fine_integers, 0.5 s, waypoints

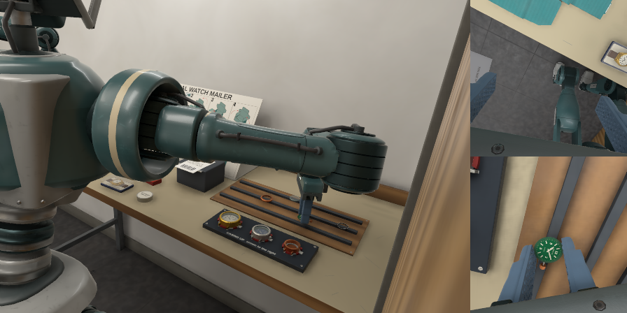R 374 -469 42, 0 0 -100, 96 27 0, 30. L 342 293 224, 0 0 -100, 0 -100 0, 110. Base. Camera -388 -502 486, 89 27 -37, 32 -95 7
37438,-46908,4180,19012,24996,15,2960,34181,29286,22440,-31415,-1,2,11000,0,0,0

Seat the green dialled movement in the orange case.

28738,-46156,5180,19096,24939,11,2571,34169,29286,22445,-31416,-1,-1,11000,7,-3,-1
